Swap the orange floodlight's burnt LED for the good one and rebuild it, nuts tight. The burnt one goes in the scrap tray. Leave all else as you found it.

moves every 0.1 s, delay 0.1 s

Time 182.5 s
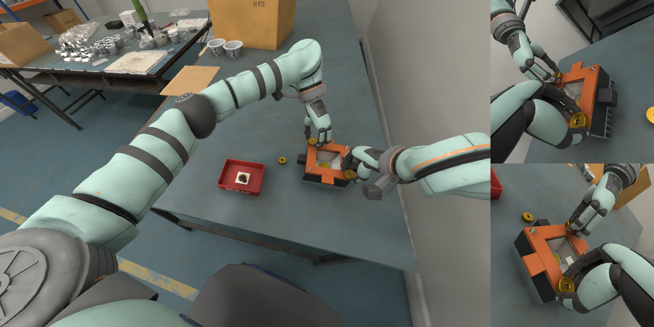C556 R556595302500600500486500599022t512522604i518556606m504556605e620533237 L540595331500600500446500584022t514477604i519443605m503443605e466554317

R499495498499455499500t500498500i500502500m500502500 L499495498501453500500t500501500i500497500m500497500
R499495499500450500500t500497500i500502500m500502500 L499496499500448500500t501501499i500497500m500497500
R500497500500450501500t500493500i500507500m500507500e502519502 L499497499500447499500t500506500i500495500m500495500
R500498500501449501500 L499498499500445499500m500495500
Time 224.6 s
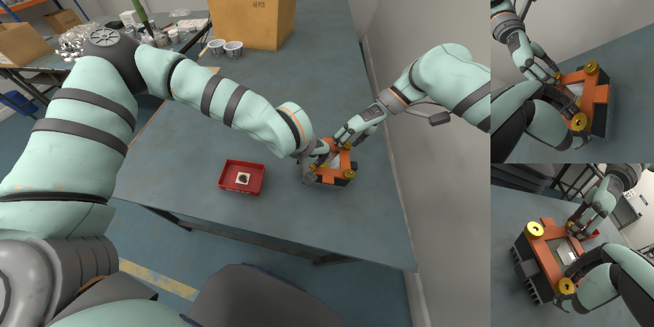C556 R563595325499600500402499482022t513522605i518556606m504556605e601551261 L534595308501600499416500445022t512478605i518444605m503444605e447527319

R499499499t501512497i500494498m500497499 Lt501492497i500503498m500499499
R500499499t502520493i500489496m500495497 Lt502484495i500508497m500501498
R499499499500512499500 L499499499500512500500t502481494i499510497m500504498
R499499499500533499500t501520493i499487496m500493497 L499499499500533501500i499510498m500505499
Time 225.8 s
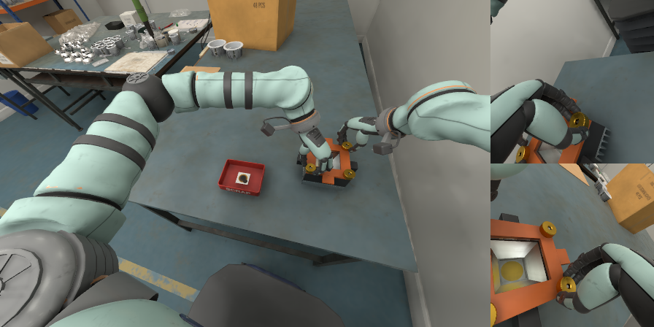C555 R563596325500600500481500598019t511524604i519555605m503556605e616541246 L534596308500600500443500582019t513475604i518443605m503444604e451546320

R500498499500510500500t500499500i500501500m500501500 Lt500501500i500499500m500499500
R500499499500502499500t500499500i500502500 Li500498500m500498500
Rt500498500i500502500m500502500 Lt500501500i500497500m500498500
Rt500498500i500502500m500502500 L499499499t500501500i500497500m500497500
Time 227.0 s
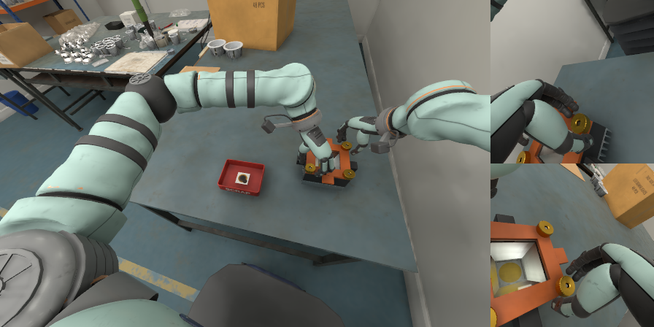C555 R563595324501600499450501586037t512515604i518564605m503564605e616542245 L533595308498600500420499560037t513486604i518436605m503436605e445543321

R500497500500446501500 L500498499501451499500
R500498500500448501500 L500499499500453499500
R500499499501450501500 L500498499499454499500
R499498499501455500500 L500498499499458499500
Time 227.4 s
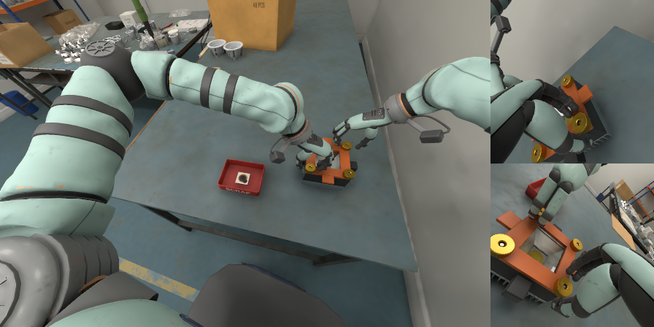C555 R563594325500600499406500534037t512514604i518564605m503564605e612549250 L533595308498600500400498500037t513486604i518436605m503436605e441531319

R499498499500460500500t500503500i500498500m501498500 L500498499500463499500t500498500i500502500m500503500
R499500499500469499500t500508500i500493500m501492500 L500500499501471499500t500492500i500507500m500508500
R499502499500478499500t500512500i500489500m500488500e478507518 L501502499500479499500t500488500i500512500m500511500
R499502498500487499500t500502500i500498500m500499500 L500501499500488500500t500498500i500501500m500501500
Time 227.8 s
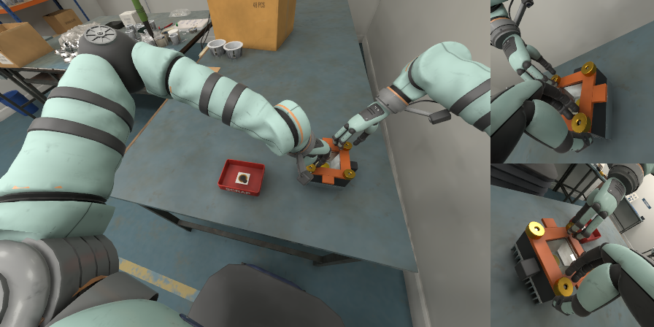C556 R563595325499600500402499479029t512519604i518560605m504560605e602552261 L534595308500600500412500452029t513482604i518440605m503441606e445526318

Rt501507499i500496499m500499499 L500500499500495500500t500492498i500505499m501503499
Rt501514496i499493498m500497498 L500499499500499500500t501486496i499508497m501504498
R499499499500503499500t502519494i499488497m500494498 L499499499500503500500t502480494i499512497m501507498
R499499499500521500500 L499498499500520500500m500506498
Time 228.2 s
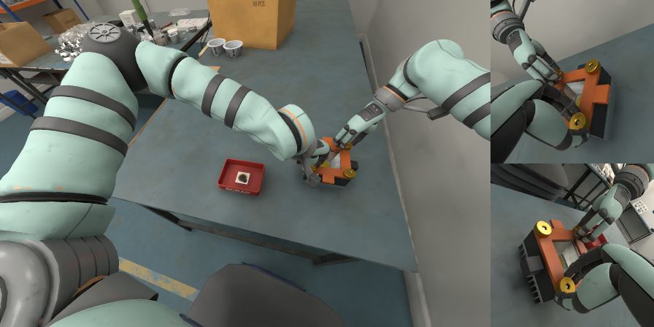C556 R563595325500600500404500474020t513523604i517556605m503556605e599553263 L534595308500600499415500447020t513477604i518444605m504444605e447526318

R499498499500543500500t501519494i500488496m500494498 L499499499500539501500t502481494i499512497m500507498
R499498499500550500500 L499499499500546501500t501482494
R500498499500549500500 L500498499500546500500e493517503
R500499499500550500500i499489497 L499499500500546499500i500513496
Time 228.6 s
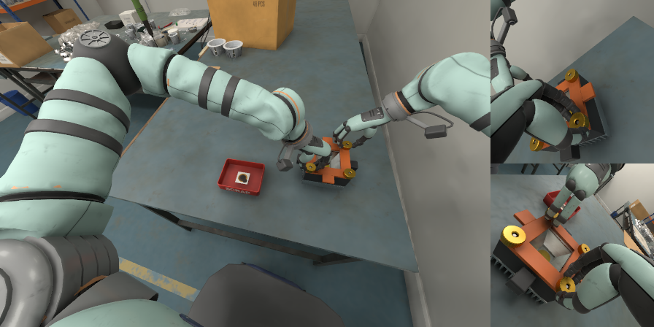C556 R563595325501600499409501541019t512524604i519555605m503557605e612553250 L533595308498600500400498508019t514476604i517444605m503445605e441530319

R500499499501554500500 L499499500500550499500
R500499499501556500500 L499499500499552500500
R500499499500555500500 L499499499499552500500
R500498500501546500500t502510497i499493498m501496499 L499498498500543499500t500489497i499508498m500504498
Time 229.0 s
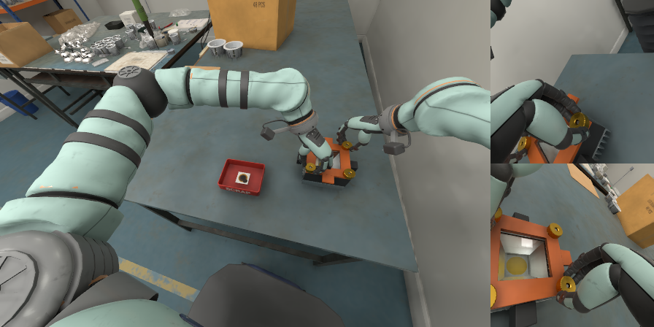C556 R563595325500600499469501595019t511525604i519556605m503557605e616544245 L533595308499600500434499575019t513476604i518444605m503445605e449544321

R500498500501524500500t500502500i500498500m500499500 L499498498500523499500t500498500i500501500m500501500
R500497499500498500500t499499500i500501500m500501500 L500498498500498500500t500501500i500499500m500499500
R500496498500471500500t499499500i500502500m500502500 L500496498501472501500t501501500i500498500m500498500
R500495498500452500500t500499500i500502500m500502500 L499494498501455501500t501501500i500497500m500497500
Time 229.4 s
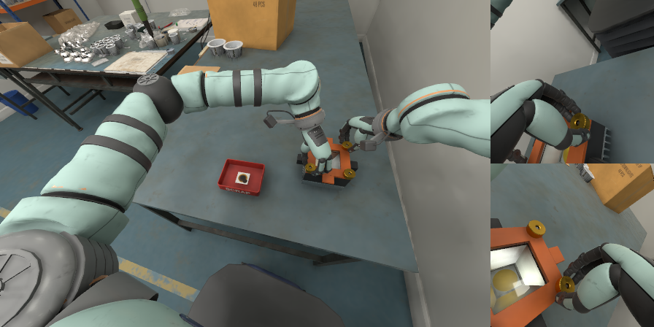C556 R562595324500600499470501595023t512523604i519558605m503558605e616543245 L534595308499600500434499575023t513479604i518443605m503443606e449544320

R501495499500445500500t500498500i500502500m500503500 L499495499501449500500t501501500i500497500m500497500
R500496500500445501500t500493500i500505500m500506500 L500498499500449500500t500506500i500494500m500493500e485463496
R500498500501447501500t501493500i499506500 L500499499500451499500
R500499499501449501500i499503500m500503500 L500498499500454499500
